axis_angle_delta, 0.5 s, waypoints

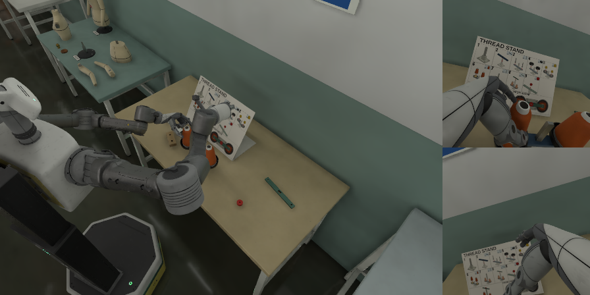R 563 -430 391, 51 57 -64, 75 -66 -1, 104, tips 9 -10 133, 26 112 134, 7 109 135, -11 43 71. L 583 -253 158, -10 -76 -64, -99 13 0, 44, tips 12 -9 134, 17 -92 135, 7 -47 81, -11 -44 71. Base. Camera -226 -836 1192, 58 28 -77, 43 -90 0

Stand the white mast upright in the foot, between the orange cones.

right position: 2.1 1.9 -1.1; rotation: -0.09 -0.58 0.81 0.2; gripper: 8.4; thumb: 0.2 1.2 0.1; index: 0.0 -1.3 0.1; middle: 0.0 -1.0 0.0; ring: 0.0 0.0 -0.1
left position: 0.1 1.0 1.0; gripper: 4.4; thumb: 0.0 0.0 0.0; index: 0.0 0.1 0.0; middle: 0.0 0.0 0.0; ring: 0.0 0.0 0.0
base: 0.0 0.0 0.0
